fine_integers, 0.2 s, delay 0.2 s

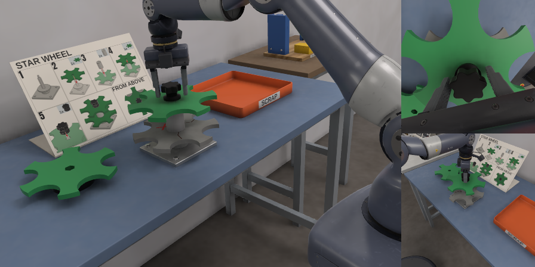R 664 122 173, -1 0 -100, -60 -80 1, 63. Base. Camera -202 621 519, 75 -50 -43, -59 -80 -9
66394,12153,17308,29767,-9848,-65,6320,0,0,0

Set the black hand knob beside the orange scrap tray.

66248,12073,17326,22494,-21838,-118,6320,2,-12,0
